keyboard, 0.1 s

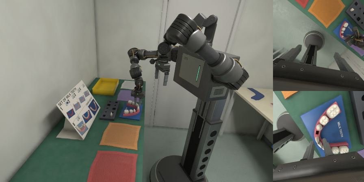R 47 691 1207, 0 100 -1, -95 0 32, 28. L 178 375 978, 0 100 0, -33 0 94, 110. Base. Camera 1588, 2 43 90, 100 -6 0

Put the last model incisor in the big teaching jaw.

R> a9 r3 s5 q1
